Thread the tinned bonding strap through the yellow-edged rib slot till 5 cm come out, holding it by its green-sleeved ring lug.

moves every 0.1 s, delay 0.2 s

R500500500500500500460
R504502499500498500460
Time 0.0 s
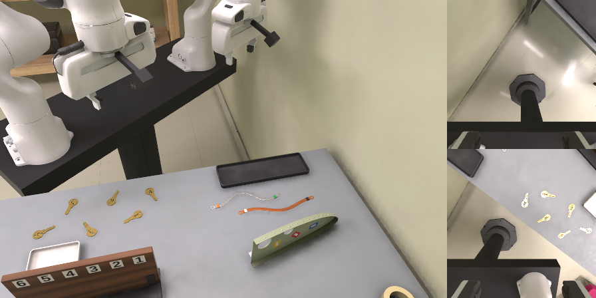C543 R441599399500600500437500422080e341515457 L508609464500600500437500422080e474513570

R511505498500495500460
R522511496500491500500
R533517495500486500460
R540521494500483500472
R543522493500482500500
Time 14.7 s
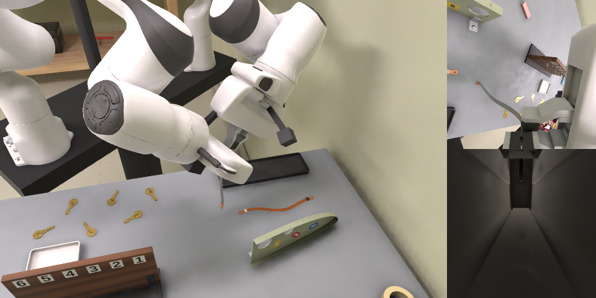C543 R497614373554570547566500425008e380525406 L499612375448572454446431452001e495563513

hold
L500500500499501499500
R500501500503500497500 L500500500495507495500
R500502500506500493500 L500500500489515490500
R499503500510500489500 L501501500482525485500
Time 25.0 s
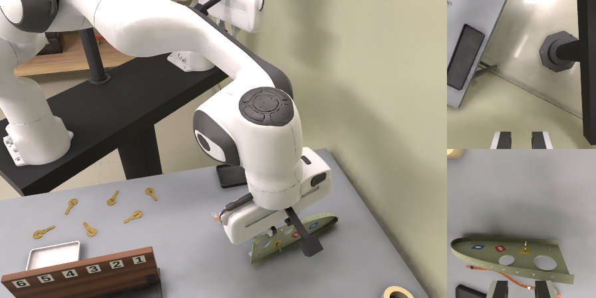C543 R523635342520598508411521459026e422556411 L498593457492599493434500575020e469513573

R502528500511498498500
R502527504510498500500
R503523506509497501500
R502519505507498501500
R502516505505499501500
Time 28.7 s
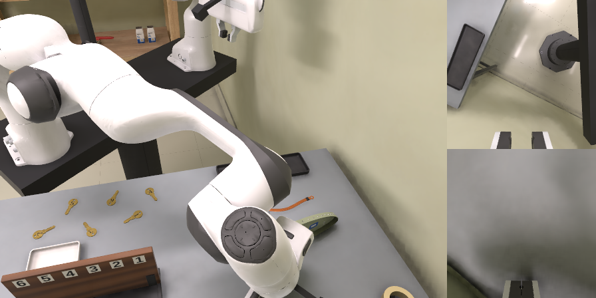C543 R525659327529593521443534425001e422587394 L498593457492599493434500575020e469513573

hold
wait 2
R500499500
R500495500
R500489500499501501500
R498477501497504502500
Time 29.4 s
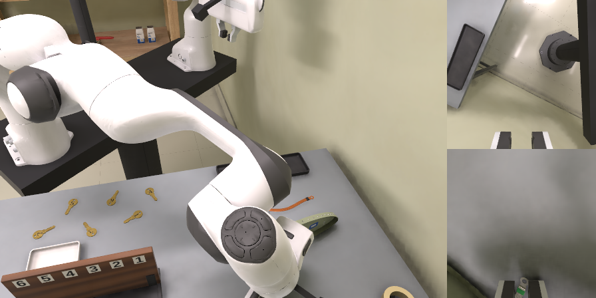C543 R525659327529593521443534425013e422587394 L498593457492599493434500575020e469513573

R497466502495507502500e503457516
R494457504492510503500
R490456506490513505500
R486458513489513506500 L500500500
R484464521490513506500
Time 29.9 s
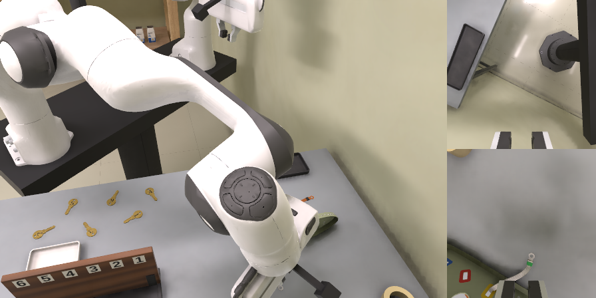C543 R523645327528595511435527429013e422570401 L498593457492599493434500575020e469513573

R482473531491512506500
R479479537491511505500
R479482540491510505500
R480484537492509505500
R484489528495507504500
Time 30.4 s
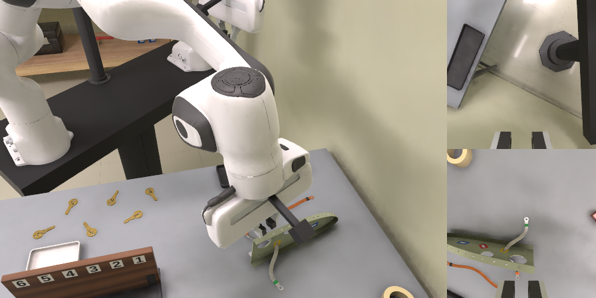C543 R514627340520597488418510444013e418543421 L498593457492599493434500575020e470513573

R489493518497505503500
R495497508
hold
hold
hold
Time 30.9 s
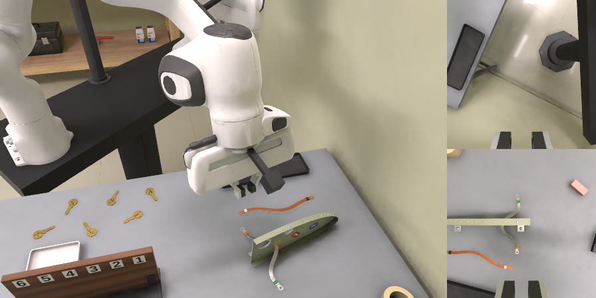C543 R506621354513597477411501454013e411533433 L498593457492599493434500575020e470513573

hold
hold
hold
R500500500
hold
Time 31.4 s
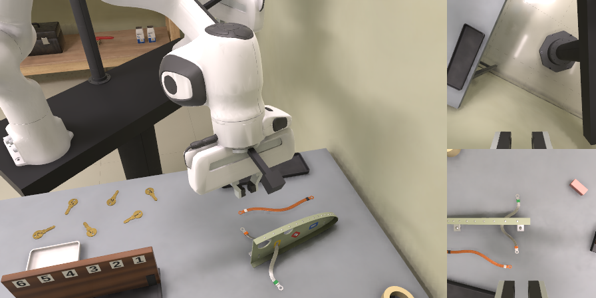C543 R506621353512597478412500453013e411533433 L498593457492599493434500575020e469513573

hold
hold
hold
hold
hold
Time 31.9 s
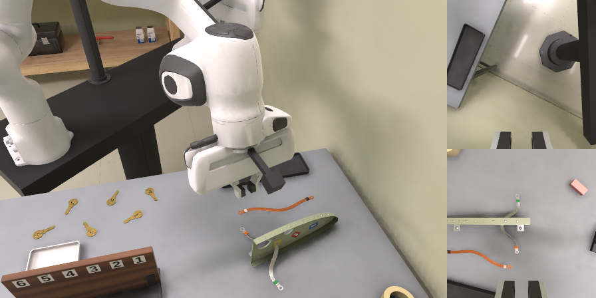C543 R506621353512597478412500453013e411533433 L498593457492599493434500575020e469513573

done
